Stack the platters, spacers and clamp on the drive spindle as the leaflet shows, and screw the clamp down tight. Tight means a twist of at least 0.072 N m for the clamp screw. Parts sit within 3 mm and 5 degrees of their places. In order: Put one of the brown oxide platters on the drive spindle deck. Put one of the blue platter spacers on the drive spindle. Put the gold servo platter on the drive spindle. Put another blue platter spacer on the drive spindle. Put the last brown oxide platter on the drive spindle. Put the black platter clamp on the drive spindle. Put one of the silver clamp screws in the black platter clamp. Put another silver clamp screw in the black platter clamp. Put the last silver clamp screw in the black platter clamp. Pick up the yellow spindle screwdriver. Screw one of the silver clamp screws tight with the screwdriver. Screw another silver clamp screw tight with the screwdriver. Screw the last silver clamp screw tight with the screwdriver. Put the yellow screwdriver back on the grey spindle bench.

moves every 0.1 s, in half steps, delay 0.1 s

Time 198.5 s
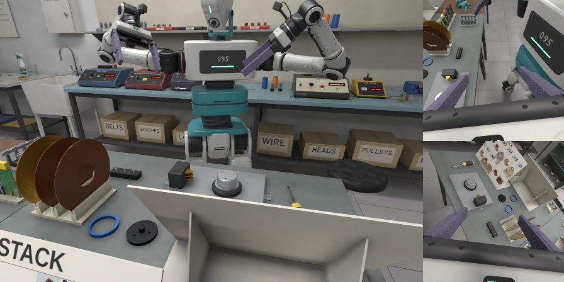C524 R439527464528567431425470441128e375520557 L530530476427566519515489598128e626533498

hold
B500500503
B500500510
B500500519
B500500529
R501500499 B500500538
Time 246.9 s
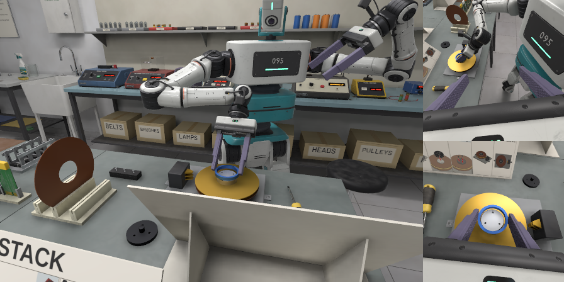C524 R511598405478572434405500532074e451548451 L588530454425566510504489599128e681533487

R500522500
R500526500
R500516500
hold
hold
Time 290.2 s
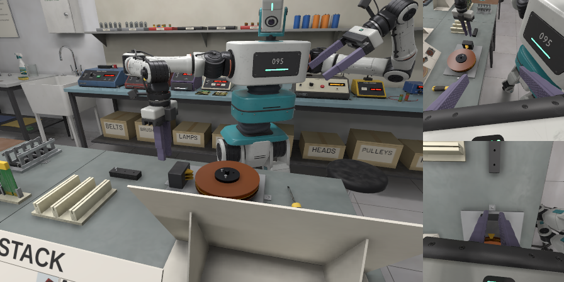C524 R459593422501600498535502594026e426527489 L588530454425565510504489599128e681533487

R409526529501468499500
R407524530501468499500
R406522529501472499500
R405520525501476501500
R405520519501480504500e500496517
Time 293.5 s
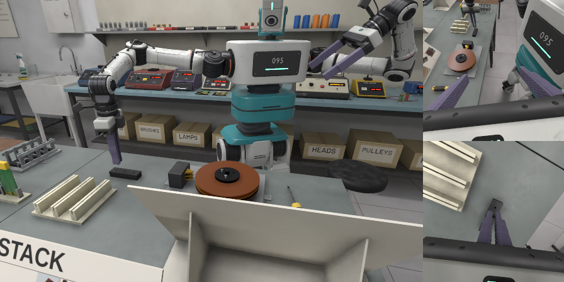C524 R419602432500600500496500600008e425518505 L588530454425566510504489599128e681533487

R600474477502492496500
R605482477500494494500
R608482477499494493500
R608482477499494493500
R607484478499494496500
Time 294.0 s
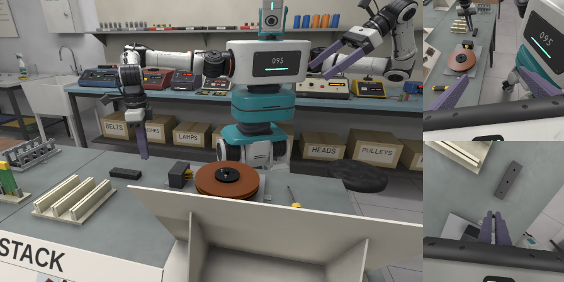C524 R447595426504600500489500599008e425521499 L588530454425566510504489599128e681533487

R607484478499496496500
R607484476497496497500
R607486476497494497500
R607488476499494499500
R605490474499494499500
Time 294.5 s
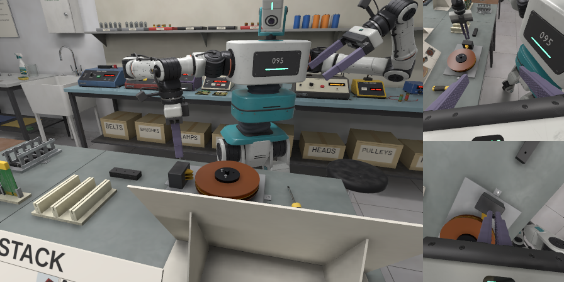C524 R477590419506600499484502599008e428530482 L588530454425566510504489599128e681533487

R605492474499494501500e546534412
R604496473500494503500
R603502471501492504500
R598514473500490506500
R590524472500492506500
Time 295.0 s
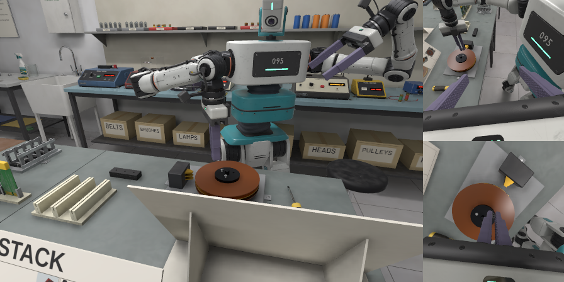C524 R506590411503600499477501597008e443540457 L588530454425566510504489599128e681533487

R558532480501494504500
R527534491
R507522499
hold
hold
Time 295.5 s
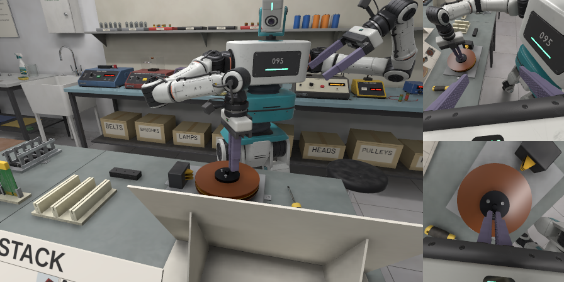C524 R517596408500600500474500596008e455545447 L588530454425566510504489599128e681533487

R500500500
hold
R500502500
R500504500
R500508500
R500514500
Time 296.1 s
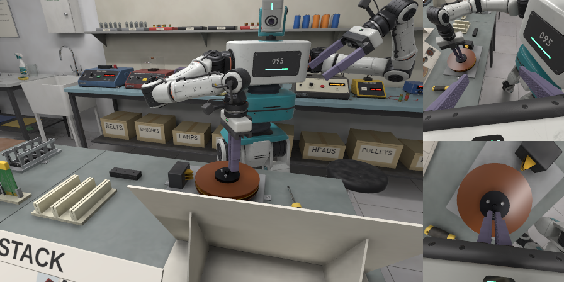C524 R517597408500600500474500596008e454545447 L588530454425566510504489599128e681533487

R500514500
R500512500
hold
hold
R500502500500500500514
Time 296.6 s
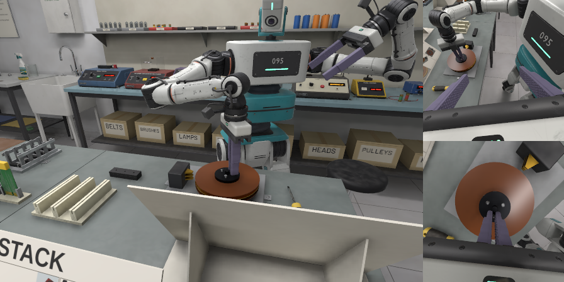C524 R517600408500600500474500596008e454547447 L588530454425566510504489599128e681533487

R500502500500500500508
hold
hold
hold
hold
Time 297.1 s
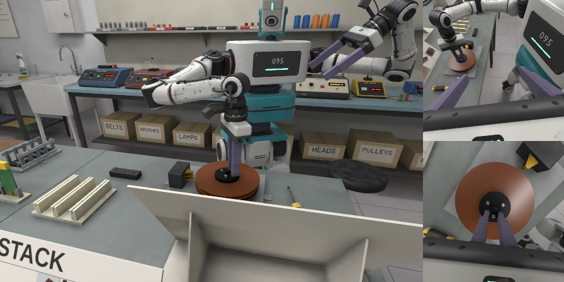C524 R517600408500600500474500596016e454547447 L588530454425566510504489599128e681533487

R500498500 L499502499
R500488500 L496508490500494500500
R501476499 L492516480500486497500
R501460499 L485530464500476497500
R500448500e504470490 L480544450500468497460
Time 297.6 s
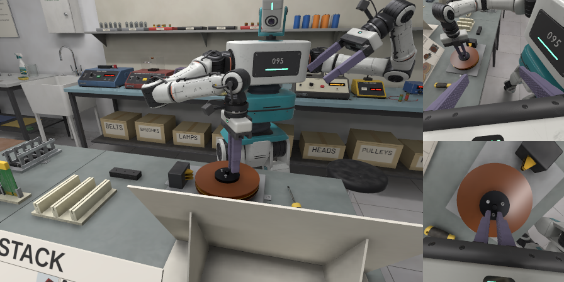C524 R517596408500600500474500596016e454546447 L586533450426567505496489599128e681533487

R500454500e499464493 L477552444500464497460
R500470500e499472496 L476554440499462496460
R499486501 L473558437500462494500
L472562436500462494460
L473566434499462496468
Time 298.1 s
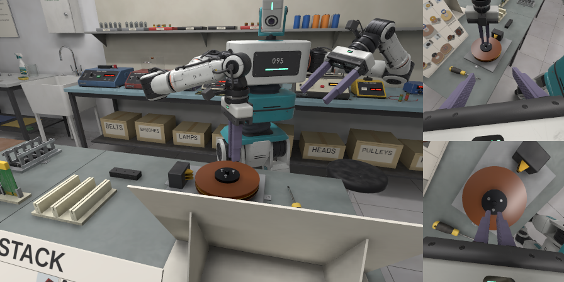C524 R517587408500600500474500596016e454539446 L580548434431570480462489592083e681535487

L475566433499462496500
L473566434499462496500
L472566433499460496500
L473566431499460496500
L475566433499462496500
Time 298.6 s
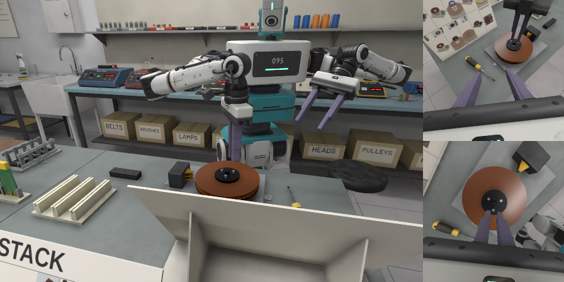C524 R517587408500600500474500596016e454539446 L572567416446572458432491573062e674539479

L476566434499462496500
L476566434499462496500
L476564437497462494500
L477562439497460494500
L480560442499460496500
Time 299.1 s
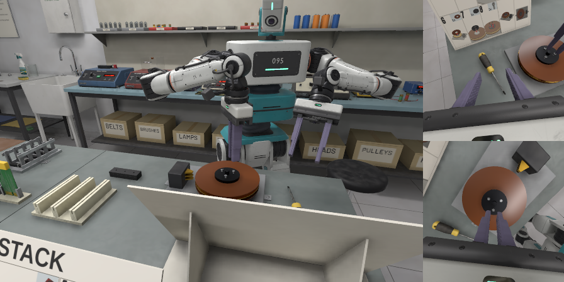C524 R517587408500600500474500596016e454539446 L565585398467574441411495545062e658546468

L480560444499462496500
L483558447497462494500
L486554453499464496500
L491546464499476496500
L496538479499488499500
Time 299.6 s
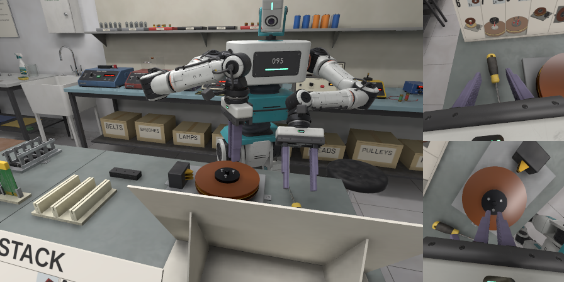C524 R517587408500600500474500596016e454539446 L560601384491575434401499512062e635552461

L500522489500494500500
hold
R500500500
hold
L500504500
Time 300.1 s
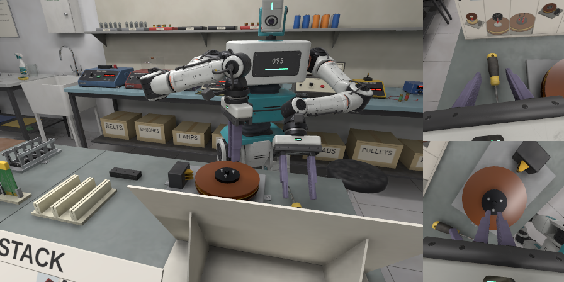C524 R517587408500600500474500596016e454539446 L560605381494575434400500508062e630554461

L499518493
L497532486
L499538484
L500536486
L499526490
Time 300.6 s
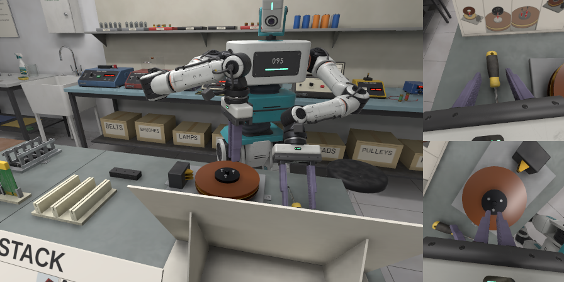C524 R517587408500600500474500596016e454539446 L560611379495575434400500508062e628557461

L499516496
hold
hold
L501498499499500499460
L501500499499500499460
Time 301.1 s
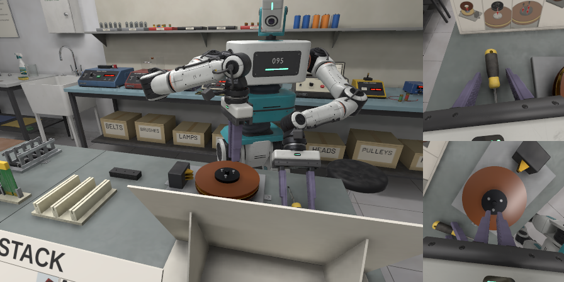C524 R517587408500600500474500596016e454539446 L560614378494574433400500508062e627558462

L500500500500500500460
L500500500500500500460
L500500500500500500462
hold
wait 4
R499484493504502499500e506486494 L500482500
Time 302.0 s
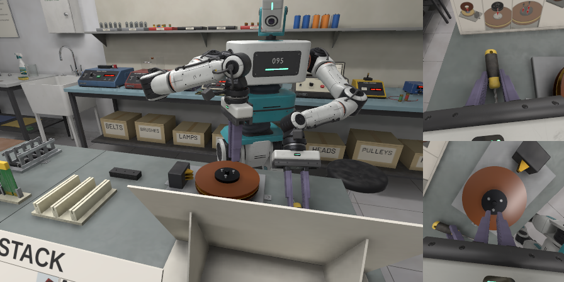C524 R517587408500600500474500596016e454539446 L560615378495574433400501508030e627558462

R496466487509508497500e506470492 L499460501499504501500
R493446481513516493500e509458489 L494444500496514504500
R492434477519522491500e510448488 L489440500493526507500
R493432479521526491500 L486440500490532510500
R496440484520526492540 L486450503488534511500
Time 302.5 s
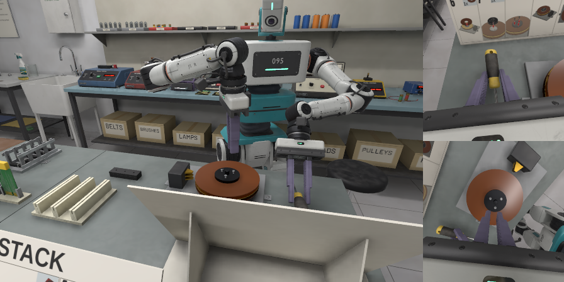C524 R515576404506599510485491598016e456530443 L558604378486572432402498519030e633554461

R497452489520526492500e513450493 L484456504487532510500
R499458490520528492500e508442500 L483456505484532510500
R497464494519530493500e508464500 L481458509483532511500e545494512
R500470497520528495500e508480500 L480462514483532511500
R503472500519528493500e509484495 L478462518483530511500
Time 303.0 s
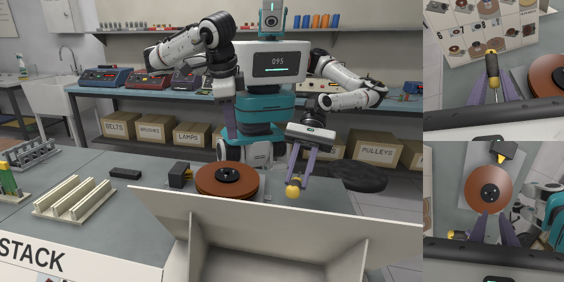C524 R515563401518595526509472595039e460520442 L554591379458560432413494549030e647552464

R503478503519528493500e504496496 L477462525480528511500
R503482503520528495500e501500501 L472460532478528512500
R504484502520530495500 L469462537478526512500
R506484503519530493500 L468460545476524512500
R506486506519528493500 L463456551474524514500
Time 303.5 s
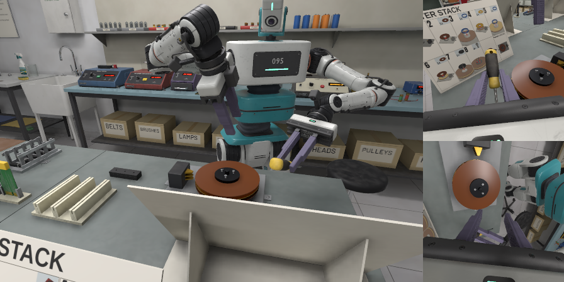C524 R516557401532587537532453582056e461518441 L547580387434541437430497571030e655552469

R506490503519528493500 L456454561474522514500
R507492502519530493500 L456456564476518512500
R508492500519530491500 L466466554480514511500e497546523
R510492499517528489500 L476476539486510508500e494540520
R514494492514528489500 L488488520e494524511
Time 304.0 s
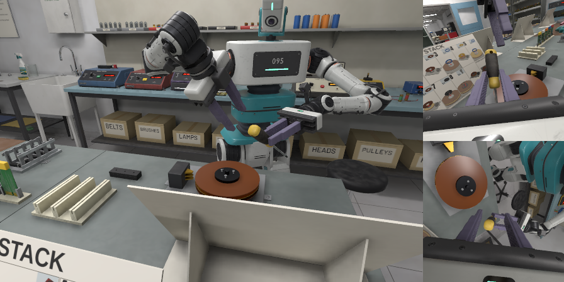C524 R517553402549577540549437561056e458520443 L536569403419519444444508583030e657563474

R516496488514528489500 L494496506499502501500
R513498485509520489500 L499500501
R510500485503512492500
R507500490500508494500
hold
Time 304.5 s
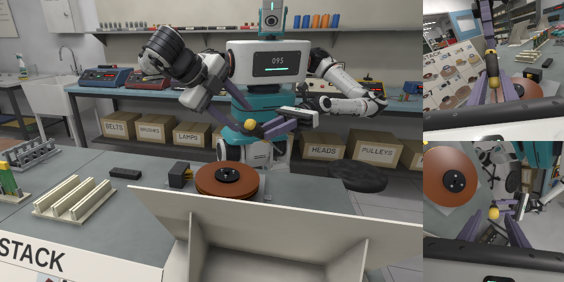C524 R521553399564568536553427543056e455523445 L535567405418516445446510584030e657566476

hold
hold
R511512506500498500500
R524526513
R539540521
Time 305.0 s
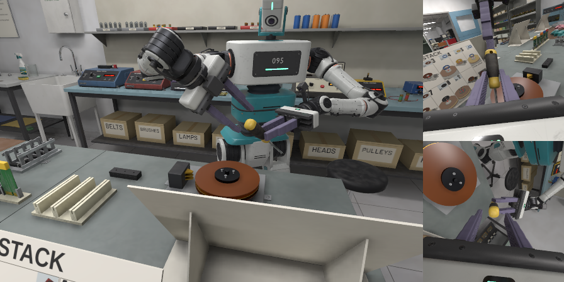C524 R522553399566567535553426542056e455524445 L535567405418516445446510584030e657565476

R548548524
R542544524
R532534519
R521520510
R510510504
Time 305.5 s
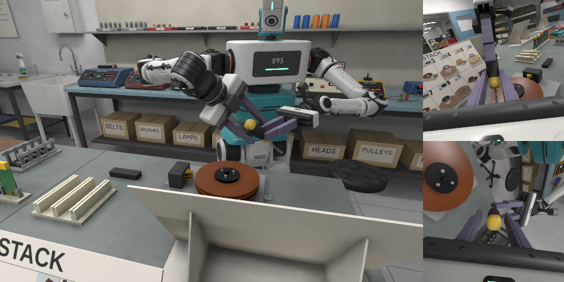C524 R533565405565567535553426543056e453529446 L535567405418516445446510584030e657565476

Re499494501 Le499500499
hold
R500500500
R500500500500500500460
R500500500500500500460
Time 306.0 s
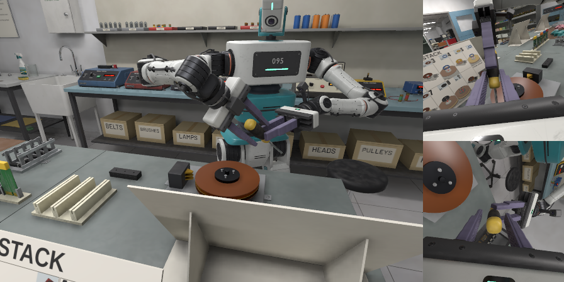C524 R534566405566567535553426543056e453529446 L535567405418516445446510584030e657565476

R500500500500500500460
R500500500500500500460
R499502499500500500490
R500502500500500500490
R500500500500500500490
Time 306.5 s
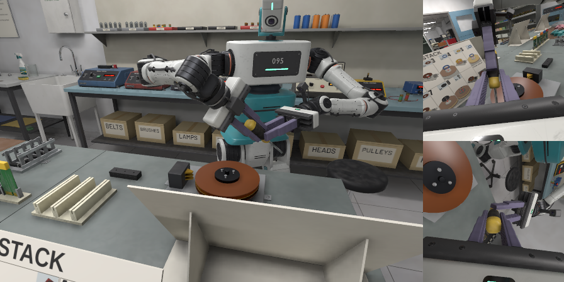C524 R535566405566567535552426543029e453529446 L535567405418516445446510584030e657565476

hold
hold
hold
hold
hold
L500500500500500500522
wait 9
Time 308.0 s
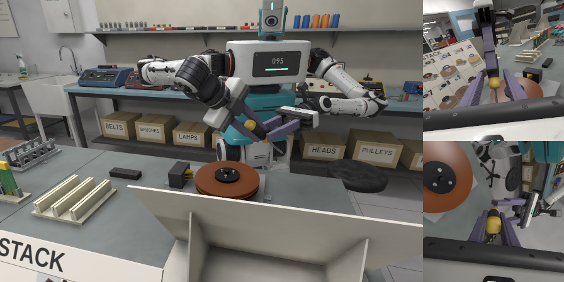C524 R535566405566567535553426543029e453529446 L535567405418516445446510584052e657565476

R493492496 L515498510
R480480491 L542492526e537510533
R468466484 L553490535e547506541
R457452478 L547492532
R462460481 L531494521
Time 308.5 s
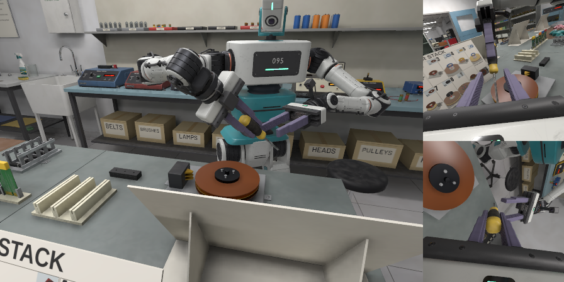C524 R529561402566567535552426543029e453527446 L543565411418516445446510584052e663566481

R482482490 L511498509
hold
hold
hold
R499500499473474492500
R496502498448444486500
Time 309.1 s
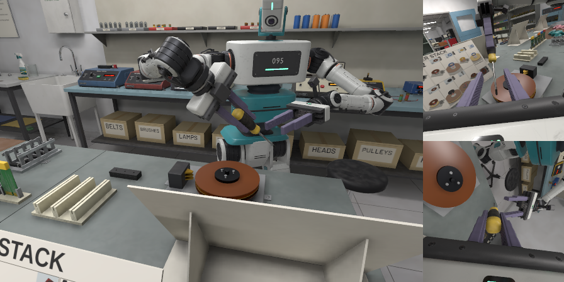C524 R525557400566567535553426543029e454525445 L546565413418516445446510584052e667565484

R493504496439432492500
R490504493441430499500e520480486
R489502494443426502500e520476489
R487502493446424504500
R487502493450420506500
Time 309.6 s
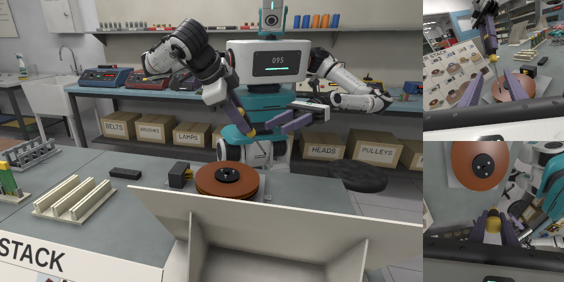C524 R523557399548582532503462593029e458522442 L546565413418516445446510584052e667565484

R487500493455418507500
R489502491457416510500e516482496
R489502491460414510500e511472497
R490502493464412512500e507470502
R492502494466410513500e503476503
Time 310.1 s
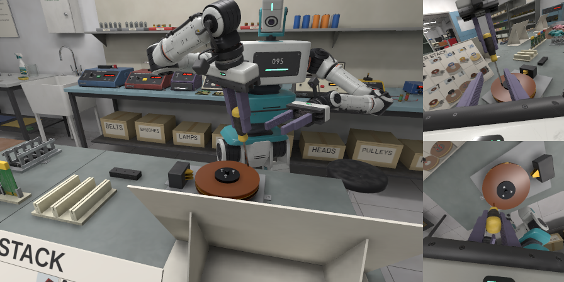C524 R520558397519596520433498574029e463517440 L546565413418516445446510584052e667565484

R490502496467408515500e493478510
R484498501471408513500e481482515
R468492522484410504500e461496526
R455492537497408497500e448510533
R465508527502408496500e461518523
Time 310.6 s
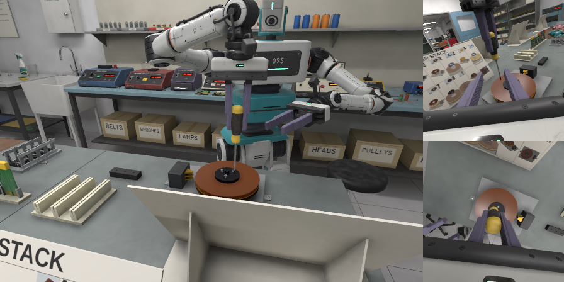C524 R515558398500600499400500495029e459512444 L546565413418516445446510584052e667565484

R486526511503416500500e481520509
R499520501501448501500e497510500
R501506501501482501500
hold
hold
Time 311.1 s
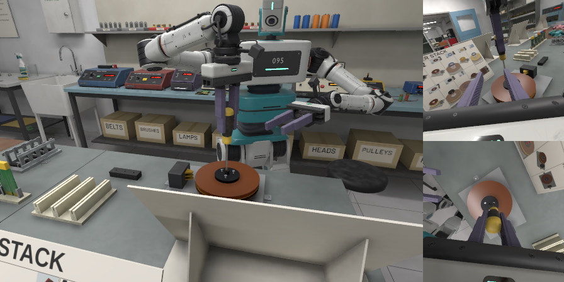C524 R511561401501600501420501440029e454516447 L546565413418516445446510584052e667565484

R500502500499492499500
R500506500499484499500
R500506500
R500504500500506500500
R500506500500546500500
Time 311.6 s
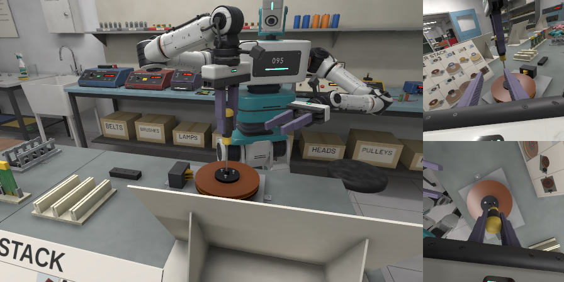C524 R510562402501600500425501434029e454516447 L546565413418516445446510584052e667565484

R500508500500588500500
R500508500500608500500e500492503
R500508500501612499500
R500508500501612499500
R500508500501612499500
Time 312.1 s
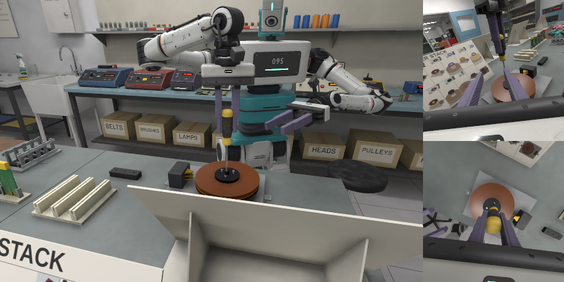C524 R511562402501600499400501506029e453515448 L546565413418516445446510584052e667565484

R501508499501612499500e499496501
R501508499501610499500e500494500
R503508500501610499500e501492501
R501508499501612499500e501494501
R500504497500612500500e499498501
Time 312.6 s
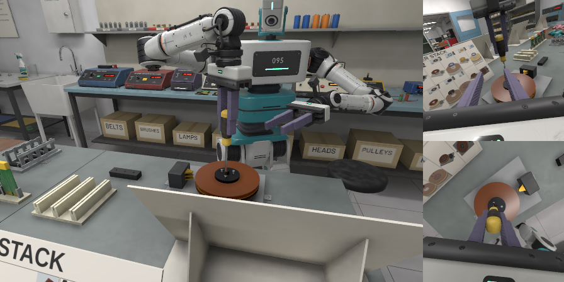C524 R511563402500600499457501590029e454514448 L546565413418516445446510584052e667565484

R500504497500612500500
R501504499500610500500e503492500
R500504500500610500500
R500502500500612500500
R499502499500612500500
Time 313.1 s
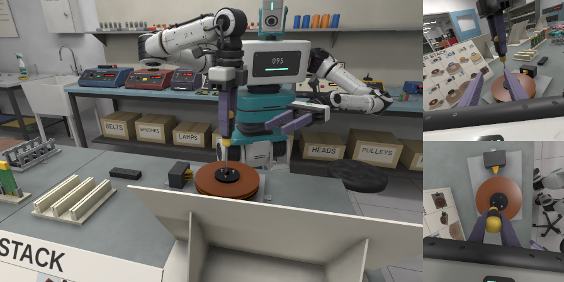C524 R511563401499600499558501581029e454512448 L546565413418516445446510584052e667565484

R499502499500610500500e500490503
R500502500500610500500
R500502500500610500500
R500502500500610500500e498494504
R499502501500610500500
